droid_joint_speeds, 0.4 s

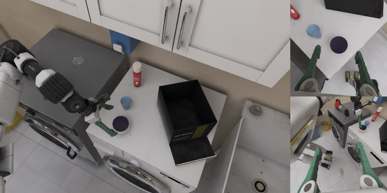R joints 117 44 -36 129 -72 39 -93, 382 -84 1169, -21 78 -59, 94 33 10, 124. L joints 142 73 -93 136 -80 -11 -33, 530 391 956, 48 -6 -87, -12 -99 0, 124. Torso joints 327. Camera 531 -39 1804, 19 50 -84, 95 -32 2

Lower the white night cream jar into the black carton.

[0.01, 0.00, 0.01, 0.00, 0.00, 0.00, 0.01, 0.00, -0.28, -0.12, -0.25, -0.28, 0.38, -0.34, -0.25, 0.32, -0.002]
